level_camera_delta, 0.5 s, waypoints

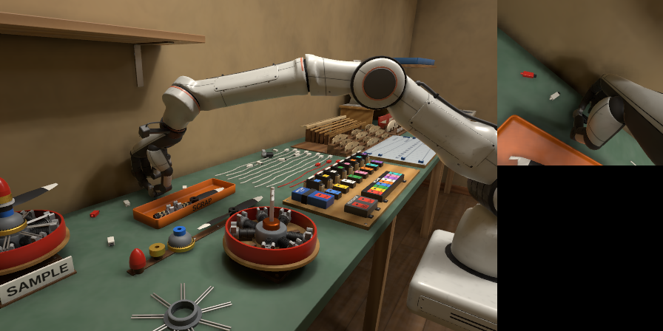R -256 330 815, 4 100 4, -82 1 58, 5, tips 25 47 154, 26 84 156, 9 61 101, -14 57 90, -30 56 81. Base. Camera 334, 0 29 96, 100 -1 0

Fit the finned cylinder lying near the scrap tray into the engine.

R499493500500500500495t500507498i501494497m500500492r500502492l500502494
